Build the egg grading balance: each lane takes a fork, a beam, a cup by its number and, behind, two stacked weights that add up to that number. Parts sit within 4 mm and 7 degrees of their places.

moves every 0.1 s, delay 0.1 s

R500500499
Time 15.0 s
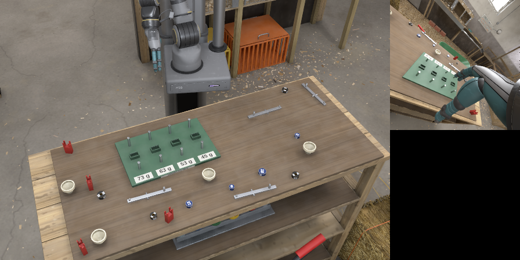C546 R463722552500600500508500400081t513490603i520589604m505590605e474684654

hold
Ri501500500
Rm501500500
Ri502500500m502500500
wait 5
R499500499
R498501501501499502500
R496502503503496504500e509496496
R493503506506493507500e516494493
R491506508509490510500e523491488
R488509510512486512500e526489483
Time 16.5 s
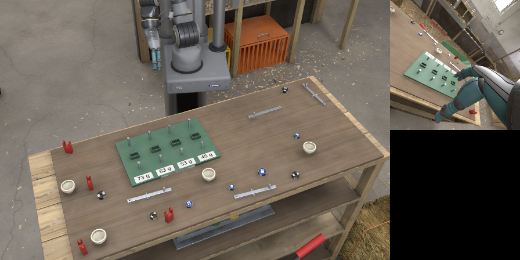C546 R462722554496600503512503401081t513490603i520589604m505590605e477682653

R486512511514482513500e528488477
R484515511516478511500e528488470
R483519511518474508500e525489463
R482523510518471504500e520490457
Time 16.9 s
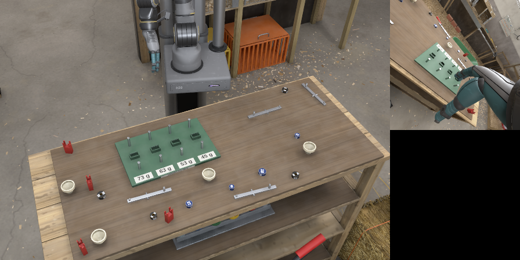C546 R457726558481597515529520406081t513490603i520589604m505590605e486679645

R481526510516469499500e512492454
R480527508513467493500e502494453
R480528507508466488500e493497455
R480527506503467484500e484499459
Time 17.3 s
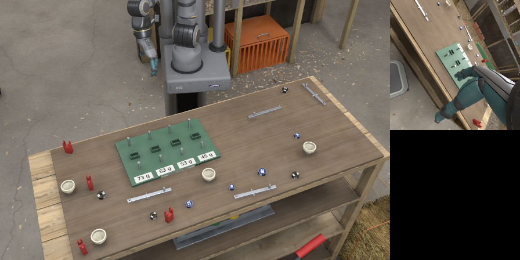C546 R452733561475594524556534425081t513490603i520589604m505590605e488676631

R481524505497469482500
R482521504493472481500
R483517503489476482500
R485513502488480484500e475505485
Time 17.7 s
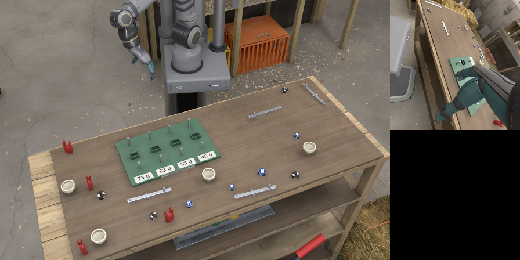C546 R446741562488598514585517449081t513490603i520589604m505590605e482677621

R488509501488485487500
R491506501490489491500
R494503500492493494500
hold
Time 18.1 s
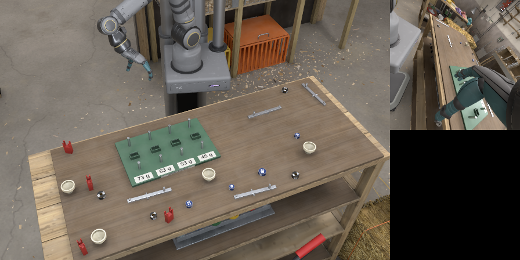C546 R443744562499600502592502461081t513490603i520589604m505590605e476678619

hold
hold
R500500500
hold
hold
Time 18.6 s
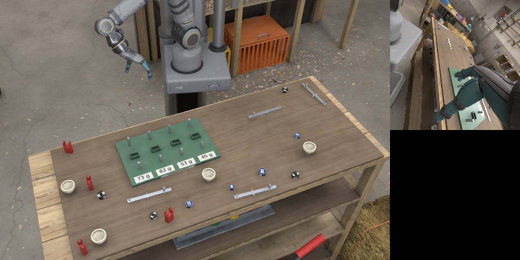C546 R443744562500600500593500462081t513490603i520589604m505590605e475678618

R500506500501501500500t500504501i500493501m500496500
R500513500t500509501i500487501m500490500
R500527499t500511501i500486501m500488500
R500540499t500513500i500489500m500488500
R500549499t500511500i500489500m500488500
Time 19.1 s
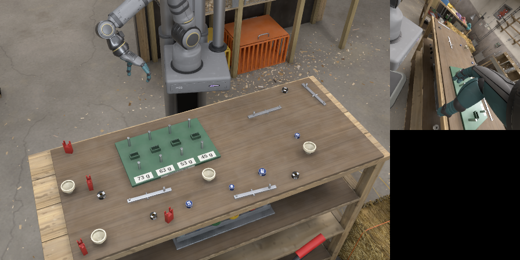C546 R443750563500600500592500461063t513501605i520574606m505578605e474679617

R500552499t500512500i500490500m500488500
R500544500t500506500i500496500m500490500
R500534500t500505500i500496500m500495500
R500520500t500504500i500498500m500497500
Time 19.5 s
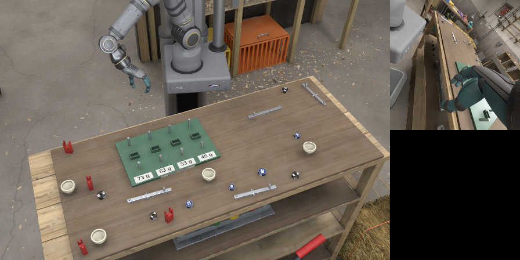C546 R443764563500600500592500461043t513511605i520566606m505566605e469681614

Rt500503500
R500504499t501515498i500492499m500492498
Rt500502500i500499500m500499500
Rt500499500i500501500m500501500
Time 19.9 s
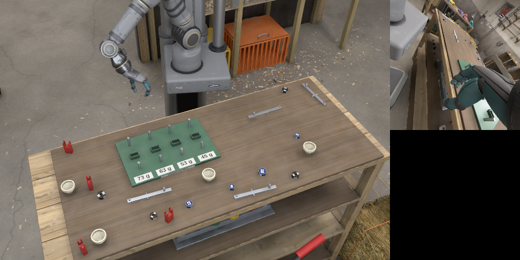C546 R443767562500600500592500461030t513519604i520561605m505562605e468681614

hold
hold
B501495502
B504487506
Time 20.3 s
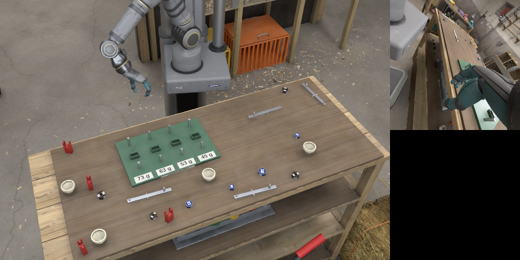C546 R443767562500600500592500462037t513515604i520564605m505564605e468681614

B507477510
B511467514
B513458517
B516451521
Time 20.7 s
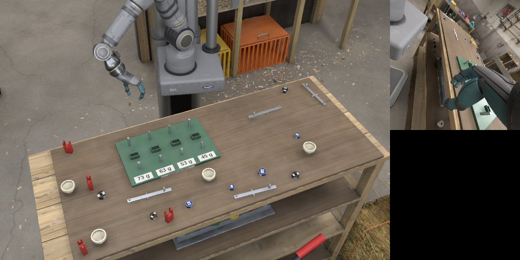C546 R434767556500600500594500465037t513514604i520564605m505564605e457681608

R499500499 B518445524
B520439527
B522434528
B523431529
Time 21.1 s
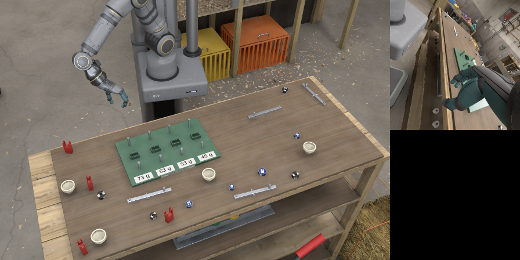C546 R417767542500600500596500472037t513514604i520564605m505564605e437681596

B523430530
B523431530
B522433529
B521435528
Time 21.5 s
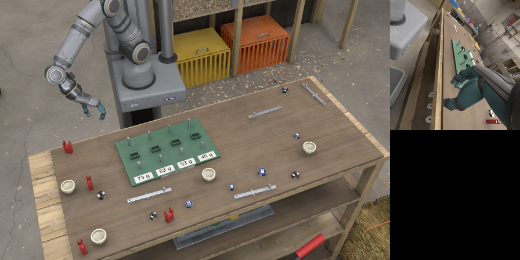C546 R398767524500600500598500480037t513514604i520564605m505564605e414681579

B520439526
B518445524
B516453521
B513460517
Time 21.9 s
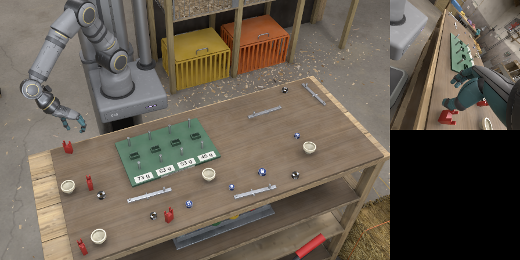C546 R385767508500600501599500487037t513514604i520564605m505564605e396681565

B510469513
B507478509
B504488506
hold
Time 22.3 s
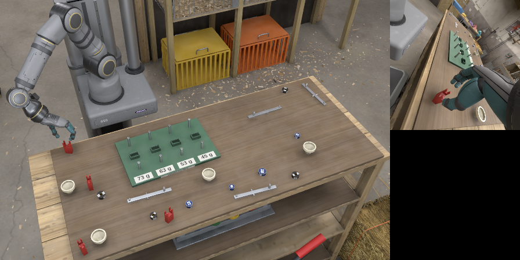C546 R379767501500600501599500490037t513514604i520564605m505564605e389681558

hold
hold
hold
hold
